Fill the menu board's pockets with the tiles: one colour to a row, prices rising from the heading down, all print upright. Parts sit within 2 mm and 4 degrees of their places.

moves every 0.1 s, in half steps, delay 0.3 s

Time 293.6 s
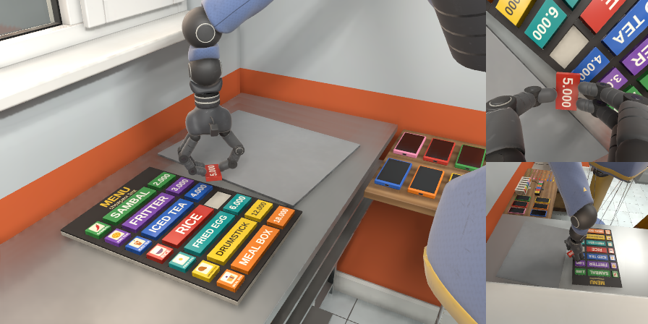C529 R482652509505600496401504489032t500472659i515527660m485527660e565499520

R511500455501544496500e490514501
R507500470499532496500e494510502
R506500481499518498500
R503498491500508500500
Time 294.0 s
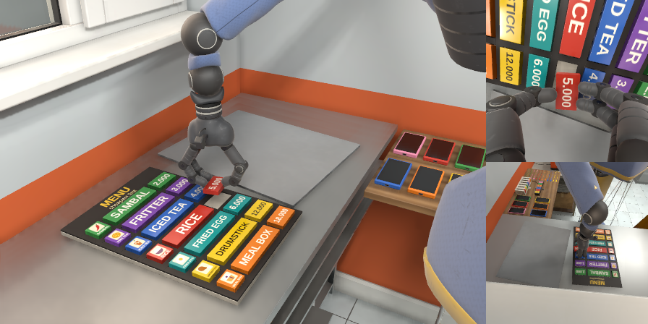C529 R484653495507600494407508535032t500472659i515527660m485527660e565502520

hold
hold
R502506499
R503514497501500502500
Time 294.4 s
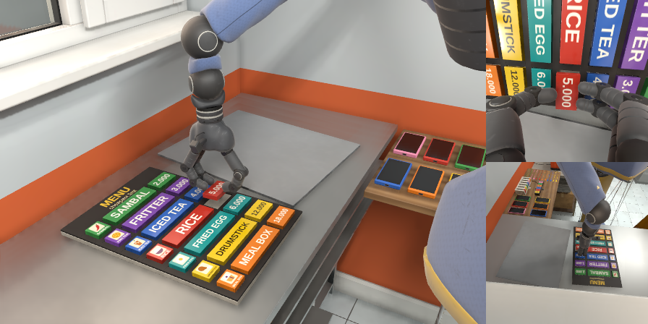C529 R485653492507600494412509546032t500472659i515527660m485527660e565503520

R503518497
R501514497
R502510499
R502506499
